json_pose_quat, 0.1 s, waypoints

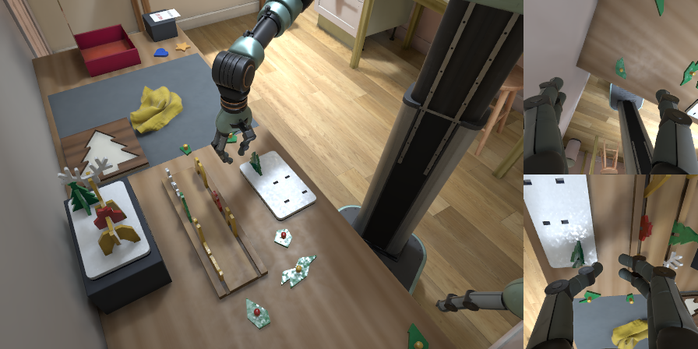R 325 -384 128, 6 -2 -100, 92 -39 6, 22, tips 0 -20 145, 12 19 147, -12 19 147. L 470 218 247, 0 0 -100, 0 -100 0, 126, tips 0 75 145, 12 -74 147, -12 -74 147. Base. Camera 778 23 762, -53 -37 -76, -58 81 0
{"right": {"position": [0.325, -0.384, 0.128], "rotation": [0.025, 0.832, 0.553, 0.021], "gripper": 0.022, "thumb": [0.000, -0.020, 0.145], "index": [0.012, 0.019, 0.147], "middle": [-0.012, 0.019, 0.147]}, "left": {"position": [0.470, 0.218, 0.247], "rotation": [0.001, -1.000, 0.000, 0.001], "gripper": 0.126, "thumb": [0.000, 0.075, 0.145], "index": [0.012, -0.074, 0.147], "middle": [-0.012, -0.074, 0.147]}, "base": [0.000, 0.000, 0.000]}

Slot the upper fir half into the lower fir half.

{"right": {"position": [0.398, -0.402, 0.127], "rotation": [0.023, 0.830, 0.557, 0.018]}, "left": {"position": [0.469, 0.219, 0.246], "rotation": [0.000, -1.000, 0.000, 0.000]}}
